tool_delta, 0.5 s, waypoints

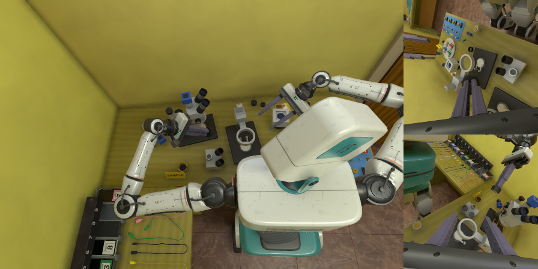R 138 904 512, -75 61 -26, -53 -32 78, 65. L -133 925 489, 65 73 23, -57 66 -49, 6. Base. Camera 1240, -14 88 45, 99 16 0

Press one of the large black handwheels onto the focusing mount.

R569582553491533545500 L541414502523505512494 B500500500
